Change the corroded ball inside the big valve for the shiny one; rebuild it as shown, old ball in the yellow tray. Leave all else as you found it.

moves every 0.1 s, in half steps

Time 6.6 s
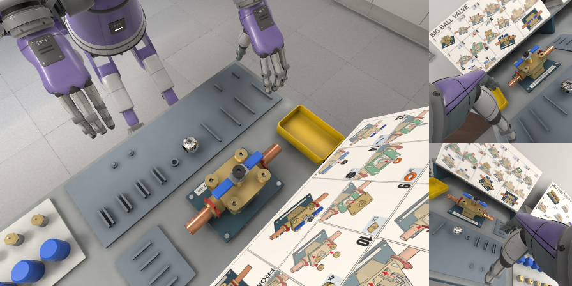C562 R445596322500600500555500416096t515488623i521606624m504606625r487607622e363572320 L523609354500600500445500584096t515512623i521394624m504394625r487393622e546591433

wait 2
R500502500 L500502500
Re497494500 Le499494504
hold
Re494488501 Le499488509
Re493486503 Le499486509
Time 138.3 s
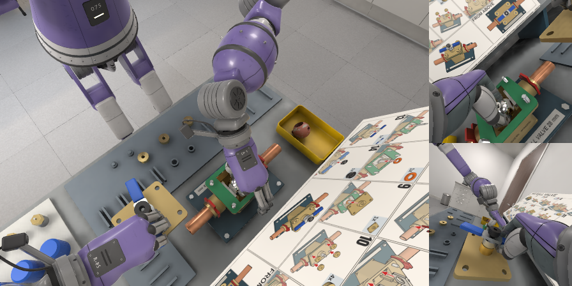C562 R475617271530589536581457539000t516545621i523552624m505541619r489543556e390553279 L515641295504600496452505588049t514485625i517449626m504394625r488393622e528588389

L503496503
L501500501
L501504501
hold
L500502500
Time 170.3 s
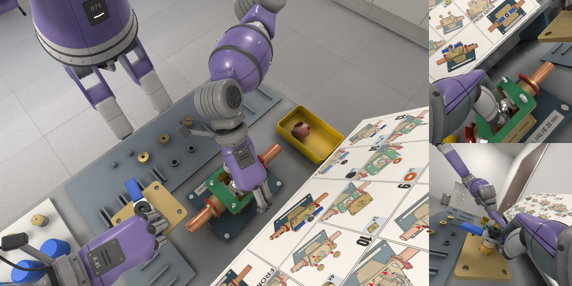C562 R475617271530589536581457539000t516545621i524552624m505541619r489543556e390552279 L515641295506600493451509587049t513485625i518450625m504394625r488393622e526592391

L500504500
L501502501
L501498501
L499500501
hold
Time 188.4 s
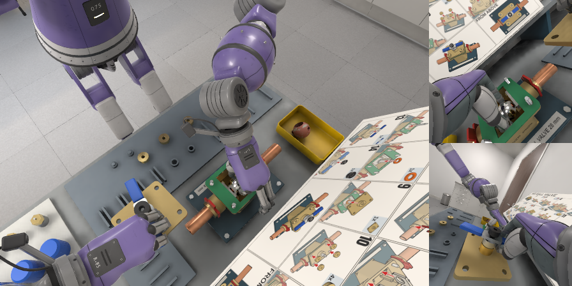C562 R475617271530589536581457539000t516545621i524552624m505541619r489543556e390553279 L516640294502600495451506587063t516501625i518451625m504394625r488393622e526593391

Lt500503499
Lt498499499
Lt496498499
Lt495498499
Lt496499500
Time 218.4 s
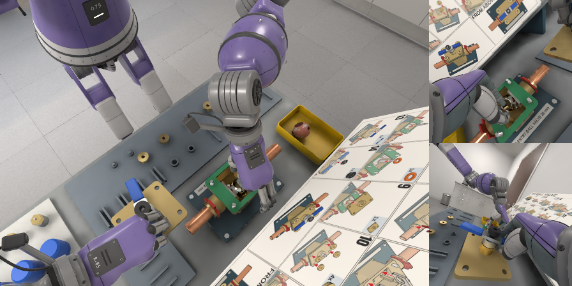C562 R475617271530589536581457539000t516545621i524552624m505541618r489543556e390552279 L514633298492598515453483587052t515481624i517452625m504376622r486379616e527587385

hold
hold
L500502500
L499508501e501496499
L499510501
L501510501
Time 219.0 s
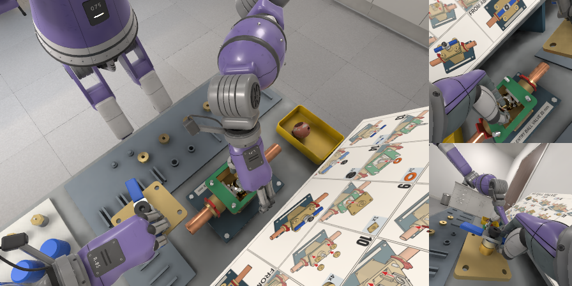C562 R475617271530589536581457539000t516545621i524552624m505541618r489543556e390552279 L514635298492599515453483587052t515481624i517452625m504376622r486379616e527587385

L499512501
L499512501
L499512501
L500510500
L500510500t499499500
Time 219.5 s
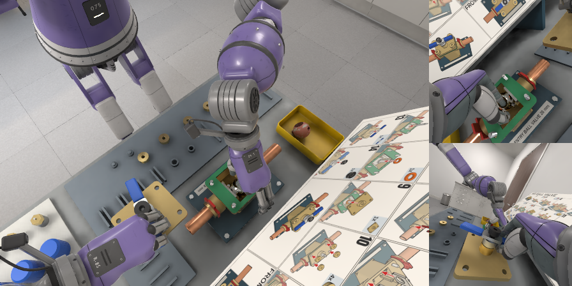C562 R475617271530589536581457539000t516545621i524552624m505541618r489543556e390552279 L514638298492599515453483587051t516481624i517453624m504376622r486379616e526588385

L500514500t498499500
L501516499t497499500i499497501
Lt495500500i500498501
hold
Lt496500500
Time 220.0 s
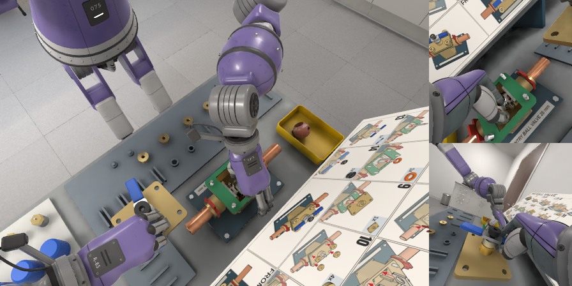C562 R475617271530589536581457539000t516545621i524552624m505541618r489543556e390552279 L514641297492599515453483587050t514479625i518452625m504376622r486379616e525589385

hold
L501500501500498500500
L501500501500494500500
L503500503500486500500t498500500
L501500501500482500500
L501500501500482500500t499500500
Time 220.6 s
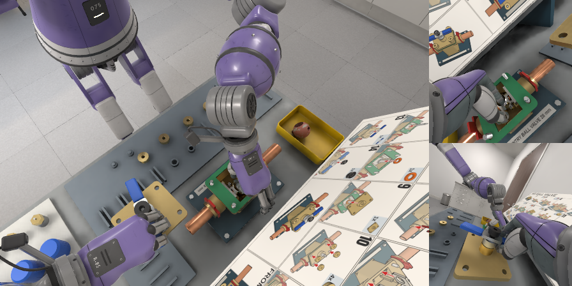C562 R475617271530589536581457539000t516545621i524552624m505541618r489543556e390552279 L514641297491599514445483582050t513479625i518453624m504376622r486379616e525589384

L500500500500488500500t501500500
Rt500527486i494479489m499493495 L499500501t502500500
Lt502501500
Lt502501500
Lt501506500
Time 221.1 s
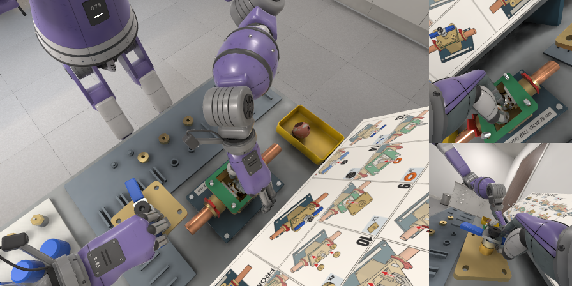C562 R475617271530589536581457539000t516545621i524552624m505541619r489543556e390552279 L514641298490599514441483579051t514480625i518453624m504376622r486379616e524590384

Lt501490500
hold
hold
Lt500492499
Lt500489497
Lt499489497
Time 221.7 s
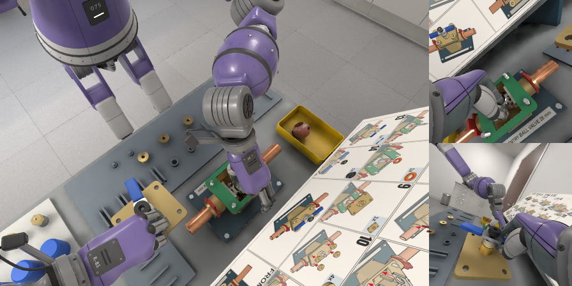C562 R475617271530589536581457539000t516545621i524552624m505541619r489543556e390552279 L514641298490598514441483579044t515473625i518452624m504376622r486379616e524590384

Lt498490497
hold
hold
Lt499491498
hold
hold
Lt500491498
hold
hold
Lt501491498
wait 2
Lt501491498
hold
L503498500
L501498501
hold
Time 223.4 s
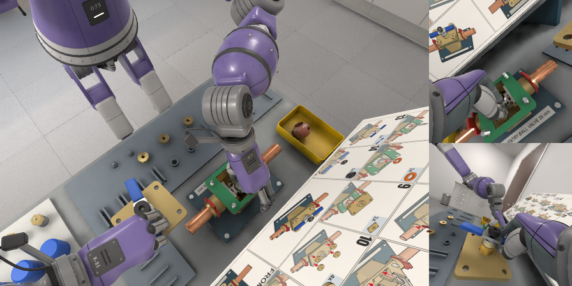C562 R475617271530589536581457539000t516545621i524552624m505541619r489543556e390552279 L514641298490598514441483579042t514471624i518452625m504376622r486379616e524590384

Lt500492498
L501500499
hold
Lt500506500
Lt499499500
hold
Lt498497499
Lt498498499
Lt498499499
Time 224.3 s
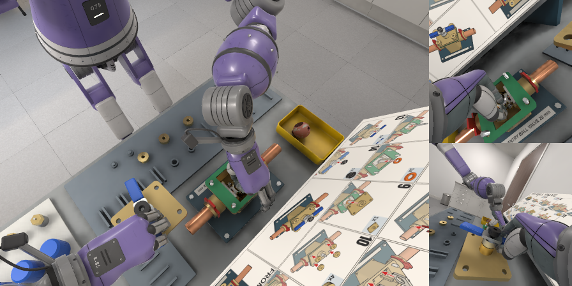C562 R475617271530589536581457539000t516545621i524552624m505541619r489543556e390552279 L514641298490599514441483579044t512473624i518452625m504376622r486379616e524590384

hold
Lt500499500
Lt501500500
Lt502500500
Lt502500500
Lt502500500
Lt502500500
hold
Lt500501500
Lt499500500
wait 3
L500500503
L499500504
hold
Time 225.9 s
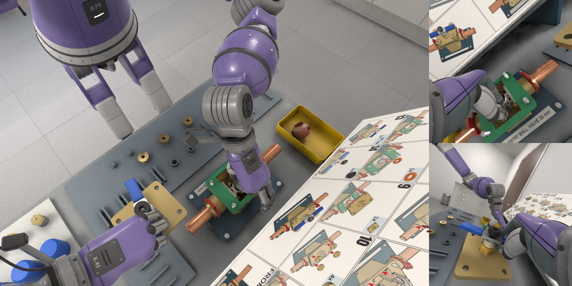C562 R475617271530589536581457539000t516545621i524552624m505541619r489543556e390552279 L514641298490599514441483579045t514474624i518452625m504376622r486379616e524590384

hold
hold
Lt502496500
Lt501490500
hold
Lt502486498
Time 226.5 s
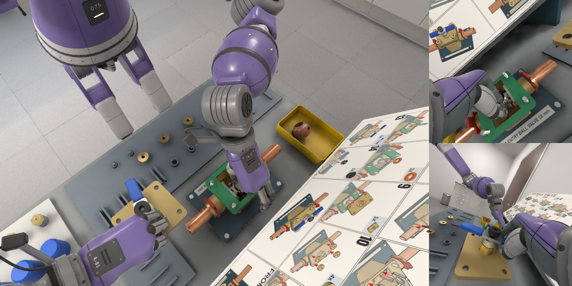C562 R475617271530589536581457539000t516545621i524552624m505541619r489543556e390552279 L514641298490598514441483579041t514470625i517451625m504376622r486379616e524590385

L500500500t503480495
Lt504477493
Lt504477493
Rt501526487 Lt505478493
Lt505480494
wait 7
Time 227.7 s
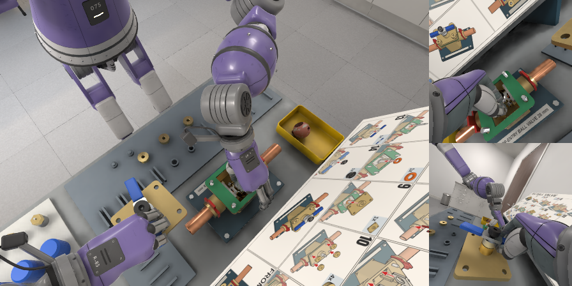C562 R475617271530589535581457540000t516545621i524552624m505541619r489543556e390552279 L513641299490598514441482579038t514466625i517449625m504376622r486379616e524590385

L501500499
L501498501
L500498503
L500496503
L501492501t501501499
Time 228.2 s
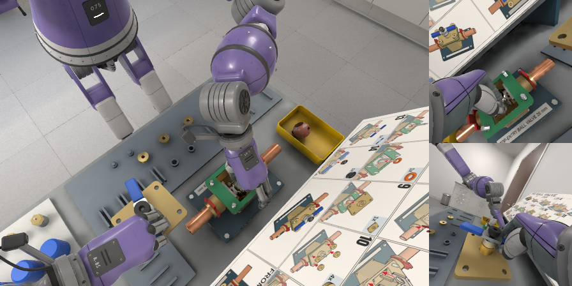C562 R475617271530589536581457539000t516545621i524552624m505541619r489543556e390552279 L513640300490598514441483579037t515463625i517446626m504376622r486379616e525590385

L500488500t500505499
L500486500t500509500
L499484501t501505499
L499484501t502498498
L500486503t501494499
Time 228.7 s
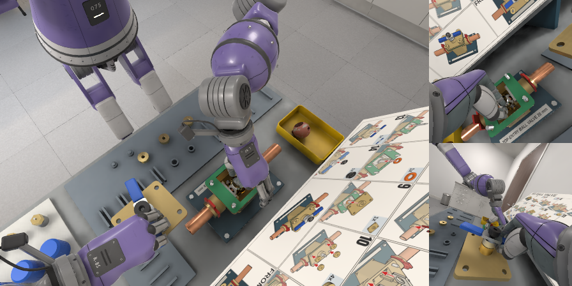C562 R475617271530589536581457539000t516545621i524552624m505541619r489543556e390552279 L513637300490599514441483579041t515470623i518452625m504376622r486379616e525589385

Lt500495501
hold
hold
Lt499504500
Lt500512500
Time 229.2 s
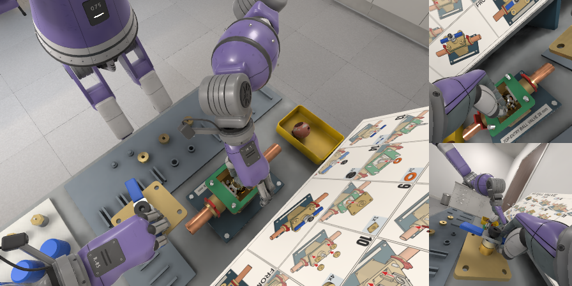C562 R475617271530589536581457539000t516545621i524552624m505541619r489543556e390552279 L513636300490599514441483579039t515468624i518452625m504376622r486379616e525589385

Lt500511500
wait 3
Lt500502500
Lt499503500
Lt499503499
hold
Lt499502499
hold
Lt499502500
L500504500
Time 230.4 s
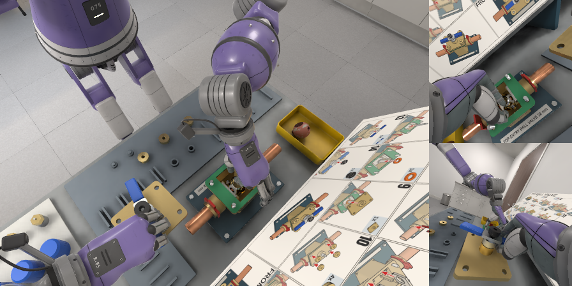C562 R475617271530589536581457539000t516545621i524552624m505541619r489543556e390552279 L513636300490599514441483579048t514477623i518452625m504376622r486379616e525589385

L501508499
L504510498
L503510500
L501512499t501501500
L501512499
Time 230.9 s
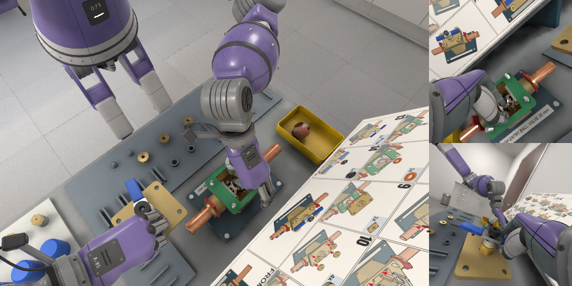C562 R475617271530589536581457539000t516545621i524552624m505541619r489543556e390552279 L514639299490598514441483579049t514478623i518452625m504376622r486379616e525590385

L501512499t502502500
L501512499
L500514500
L500514500
L499514501
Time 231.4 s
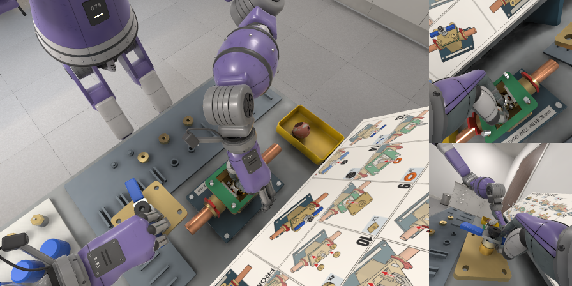C562 R475617271530589536581457539000t516545621i524552624m505541619r489543556e390552279 L514641298490598514441482579048t515478623i518453624m504376622r486379616e524590385

L499514501t500502500
L496510502t499502500
L497508503
Lt499502500
hold
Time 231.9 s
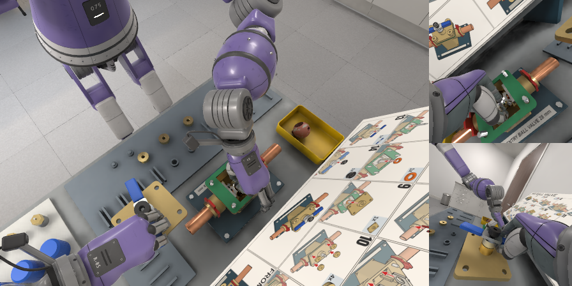C562 R475617271530589536581457539000t516545621i524552624m505541619r489543556e390552279 L514643298490598514441483579048t514477622i518454624m504376622r486379616e523591385

hold
Lt500490501i502492502
Lt499488501
hold
Lt498493500i501494502
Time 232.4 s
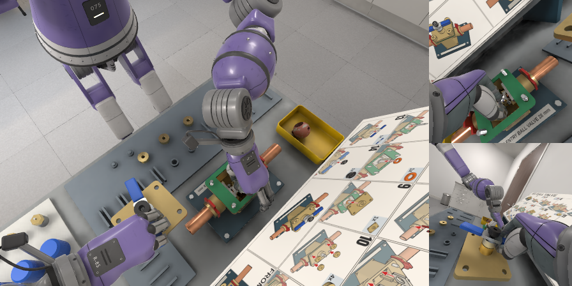C562 R475617271530589536581457540000t516545621i524552624m505541619r489543556e390552279 L514644299490598514441483579043t513471624i520451625m504376622r486379616e523592385

Li501493502
Li502493502
Lt500495499
L501500496t500496499
hold
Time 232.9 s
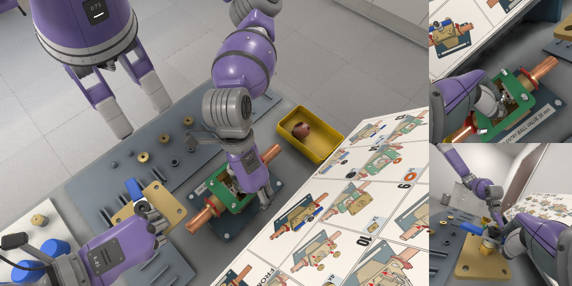C562 R475617271530589535581457540000t516545621i524552624m505541619r489543556e390552279 L514643299490599514441483579042t513470625i521449626m504376622r486379616e523592385

hold
hold
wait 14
L499500499
L499498501
L500498503
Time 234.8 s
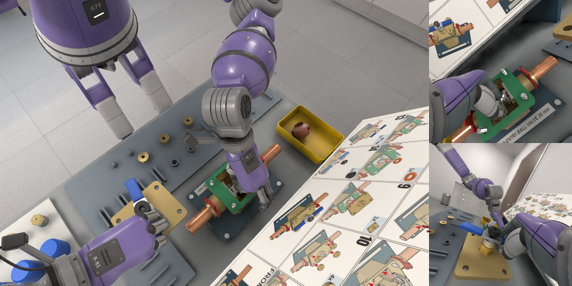C562 R475617271530589536581457539000t516545621i524552624m505541619r489543556e390552279 L514643299490599514441483579042t513469625i521447626m504376622r486379616e524592386

L500498503t500497499
hold
Li501497501
Li502497501
Lt499498500i502496501
Lt498498500
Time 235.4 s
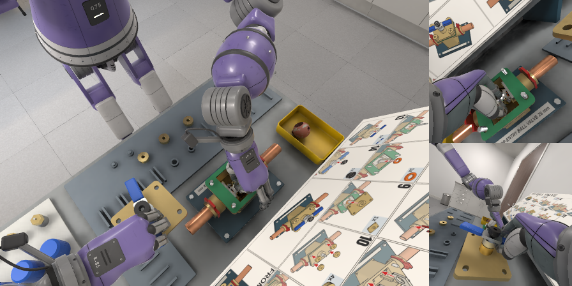C562 R475617271530589536581457539000t516545621i524552624m505541619r489543556e390552279 L514643300490599514441483579042t515468625i523445627m504376622r486379616e524592386

hold
L500498500499498499500
L499498499497492497500
L497498500497484497500
L497496500497480497500
L497496500497482497500t502497500i501497501
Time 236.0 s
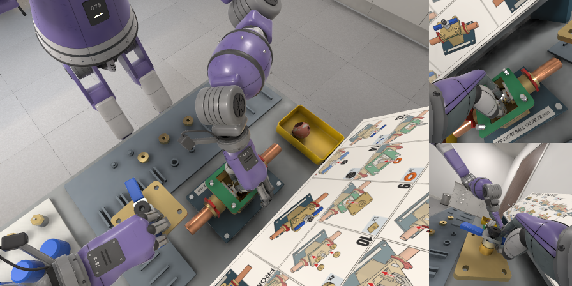C562 R475617271530589536581457539000t516545621i524552624m505541619r489543556e390552279 L513643300491599511433486573043t512467625i523443628m504376622r486379616e523593386

L497496500497490497500t504495500i502497501
Lt505494500i503497501
Lt505493500i503497500
Lt504493499i503497500
Lt502493499i503495501
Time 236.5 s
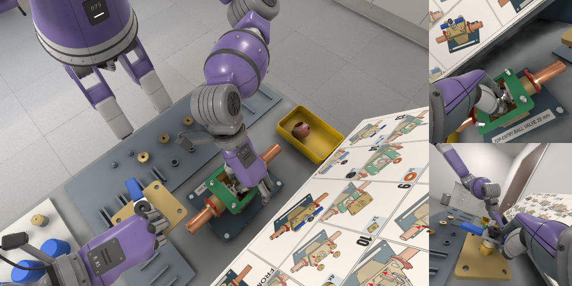C562 R475617271530589535581457540000t516545621i524552624m505541619r489543556e390552279 L513642300491599509429487570040t516465626i525443627m504376622r486379616e522593386

hold
hold
L497500497t499493498
L497500500i501498500
L497500500t498493498
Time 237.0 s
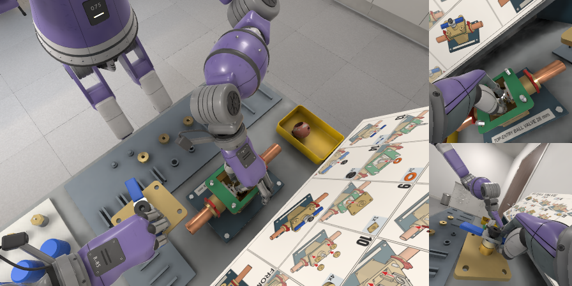C562 R475617271530589536581457539000t516545621i524552624m505541619r489543556e390552279 L513642300491599509429487570040t514463626i527440628m504376622r486379616e522594386

L496500502
Lt499495499i502497501
Lt502496499
hold
L499500499
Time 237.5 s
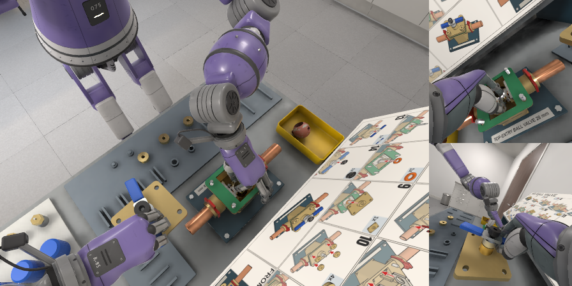C562 R475617271530589536581457539000t516545621i524552624m505541619r489543556e390552279 L513643301491599509429487570039t514462625i528439628m504376622r486379616e522594386

Lt503495499i502498500
Lt503494499i503497500
Lt503493499i504496500
hold
Li503495501
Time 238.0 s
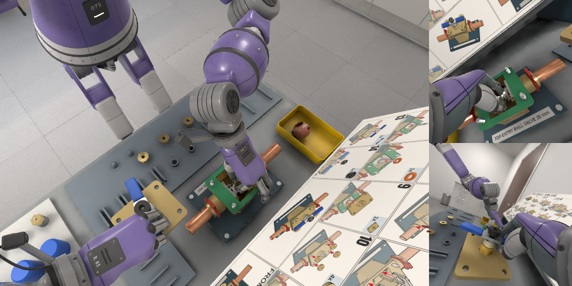C562 R475617271530589535581457540000t516545621i524552624m505541619r489543556e390552279 L513642301491599509429487570038t515460625i530439628m504376622r486379616e523594386

Lt501494499
hold
hold
Li499497500
hold
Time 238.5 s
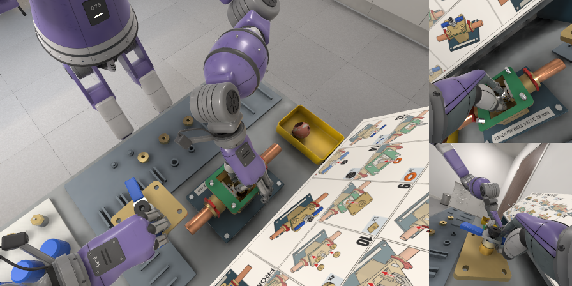C562 R475617271530589535581457540000t516545621i524552624m505541619r489543556e390552279 L513643301491599509429487570038t515460626i530438628m504376622r486379616e523594386

Lt501494499
Lt501495499i502495501
Lt501496499
Lt501495499
Lt502494498i500498500
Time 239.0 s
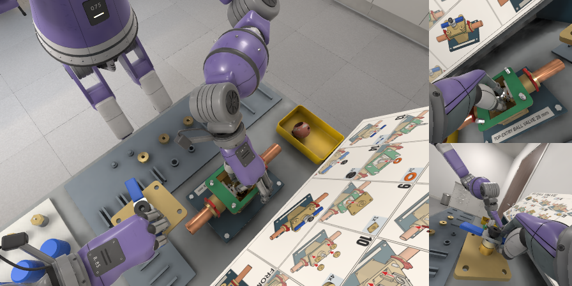C562 R475617271530589536581457539000t516545621i524552624m505541619r489543556e390552279 L512643301491599509429487570039t514460626i529436629m504376622r486379616e523594386

hold
hold
hold
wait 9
L501500499
L501500501i500497500
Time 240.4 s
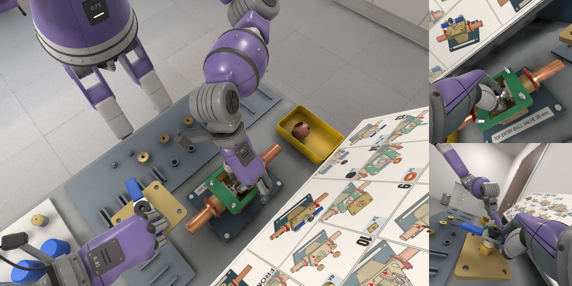C562 R475617271530589536581457539000t516545621i524552624m505541619r489543556e390552279 L512643301491599509429487570038t515460626i528437628m504376622r486379616e523594386

hold
Lr501500499
hold
L500500497
L501500496
L501500496
L501500496
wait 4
L500500497
L499500499
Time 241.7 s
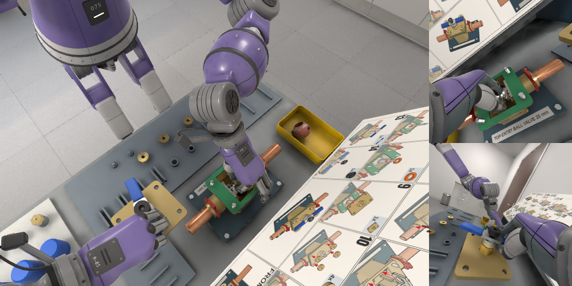C562 R475617271530589536581457540000t516545621i524552624m505541619r489543556e390552279 L512643301491599509429487570037t515459625i527437628m504376622r487379615e523594387

L497500500
L496500502
hold
Lt501495499r499501501
Lt502494499r499503503
Lt502493499i500498500r498503503
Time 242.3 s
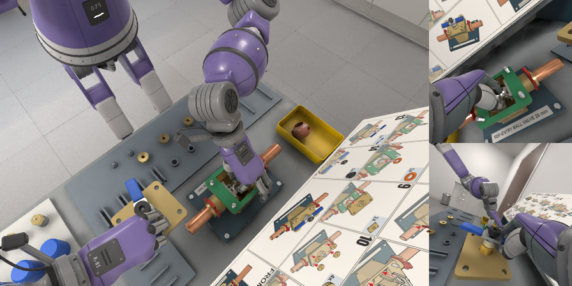C562 R475617271530589536581457539000t516545621i524552624m505541619r489543556e390552279 L512643302491599509429487570037t515457625i528435628m504376622r486379616e523594387

Lt503493498
Li500497500r499504503
Lr500506503
hold
hold
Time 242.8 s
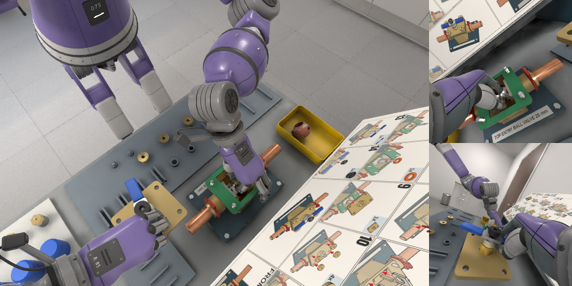C562 R475617271530589536581457539000t516545621i524552624m505541619r489543556e390552279 L512642302492599509430487570037t515457625i527436628m504376622r485379617e523594387

Lt502493498i496508498m500491496r499492495
Lr498492495
Lm500492496r498492495
L500500500m500496498r498493495
Li499504499r500496497
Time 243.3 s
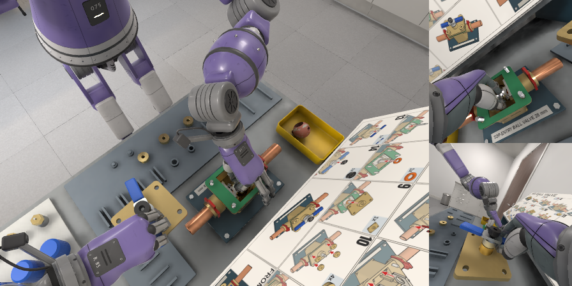C562 R475617271530589536581457539000t516545621i524552624m505541619r489543556e390552279 L512643302491599509430487570039t515457625i523440627m504366617r483368609e523594387

Lt502493498i499505499m500499499
Li498505498r501500501
hold
Li499505498
hold
hold
Ri493478488
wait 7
L500498500
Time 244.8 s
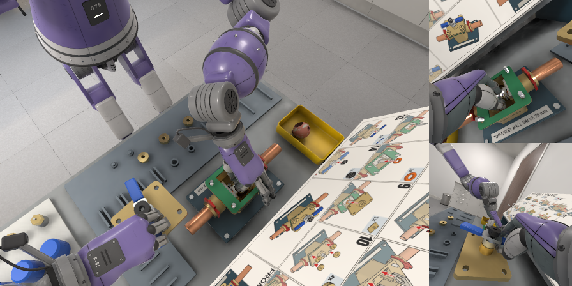C562 R475617271530589536581457539000t516545621i524552624m505541619r489543556e390552279 L512643302491599509430487570039t515457625i522441626m504365617r484367610e523594387

L500496503
L500492503
L500492503
L499490501
L499490501
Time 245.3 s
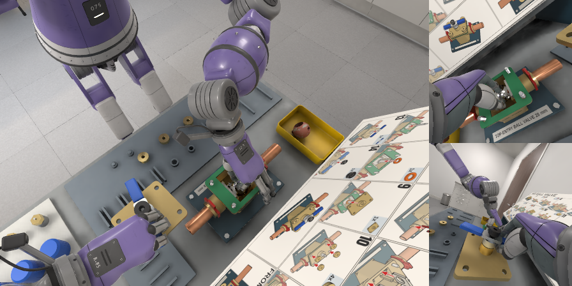C562 R475617271530589536581457539000t516545621i524552624m505541619r489543556e390552279 L512641302491599509430487570038t515456625i523440626m504365617r484367610e523594387

L500486500
L500486500e506488497
L501486501
L501490501
L500494500
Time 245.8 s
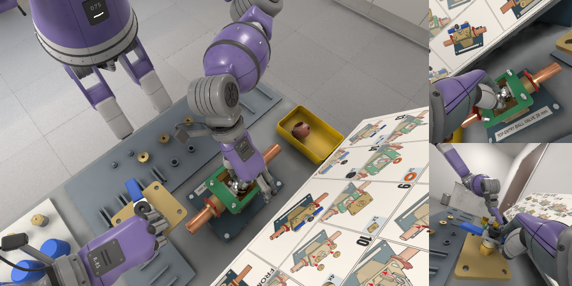C562 R475617271530589536581457539000t516545621i524552624m505541619r489543556e390552279 L512638302491599509430487570038t515456625i523440626m504365617r484367610e524592387

L500496500
hold
hold
L501492501
L500488500
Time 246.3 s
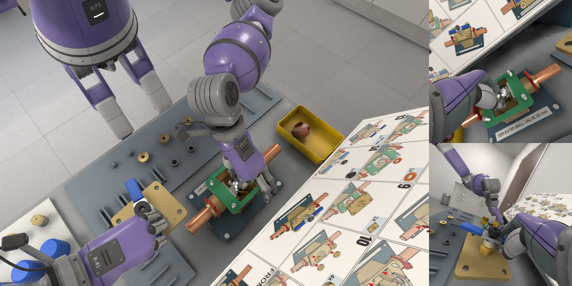C562 R475617271530589536581457539000t516545621i524552624m505541619r489543556e390552279 L512638302491599510430487570038t515456625i523440626m504365617r484367610e524592386

L500482500
L500480500
L501476501
L499472501
L497470503
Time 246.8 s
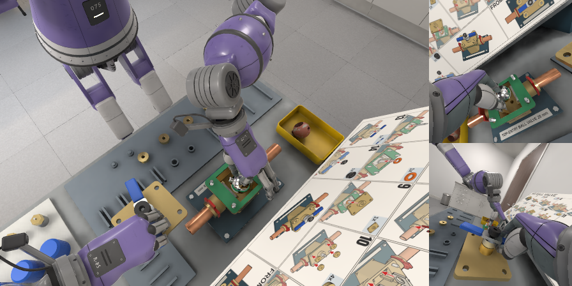C562 R475617271530589536581457539000t516545621i524552624m505541619r489543556e390552279 L512632302491599509430487570038t515456625i523440626m504365617r484367610e525590386

L497472503
L497472503
L497472503
L497476503
L497480503
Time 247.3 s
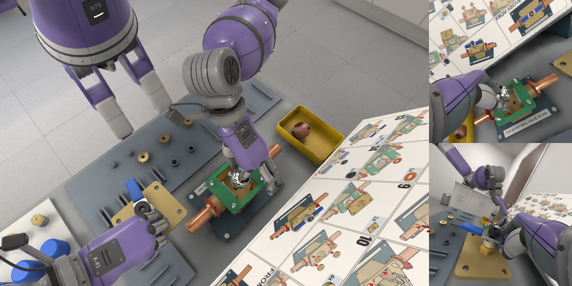C562 R475617271530589536581457539000t516545621i524552624m505541619r489543556e390552279 L511625302491599509430487570038t515456625i523440626m504365617r484367610e526588385

L499488501
L499492501
hold
hold
hold
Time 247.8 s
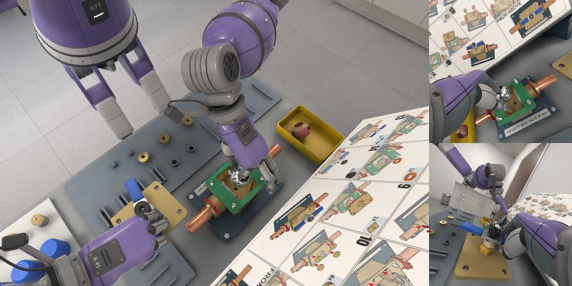C562 R475617271530589536581457539000t516545621i524552624m505541619r489543556e390552279 L511624303491599509430487570038t515456625i523440626m504365617r484367610e526587385

L488498516497498497500
L473498533493496493500
L464498546491494492500e507514525
L460498550491492492500e506514524
L459502555491492489500
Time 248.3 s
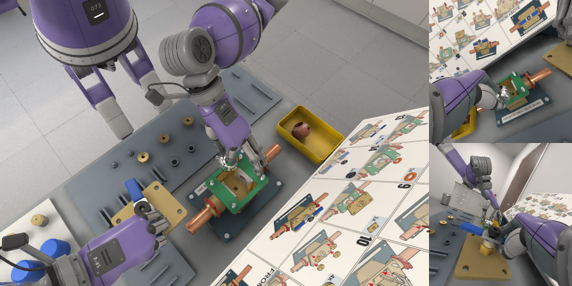C562 R475617271530589536581457539000t516545621i524552624m505541619r489543556e390553279 L505624311496600503426495567038t515456625i523440626m504365617r484367610e527590390

L459506555491492489500
L459514557492490490500
L458518559494486492500
L459520557494486492500e484526512
L458524556494486492500e501494493
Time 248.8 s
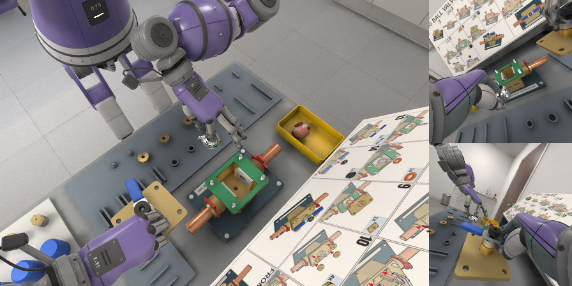C562 R475617271530589536581457539000t516545621i524552624m505541619r489543556e390552279 L493629327506600495419508558038t515456625i523440626m504365617r484367610e524598395

L462528552494488492500e526440462
L470532545497488492500e531410436
L478536537498490493500e512426438
L483538528498492496500e496460453
L487536521500494497500e490490475
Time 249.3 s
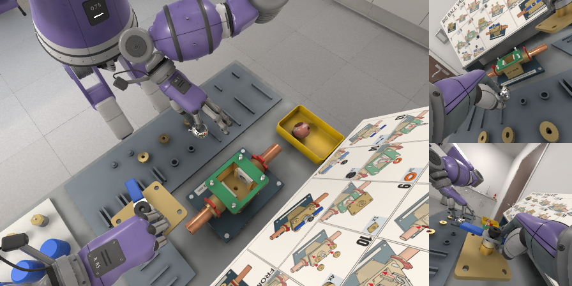C562 R475617271530589536581457539000t516545621i524552624m505541619r489543556e390552279 L487638337513599492415515550038t515456625i523440626m504365617r484367610e527583383

L494534513e491510492
L497532506e493514502
L497528503e494512503
L500514500e496504502
hold
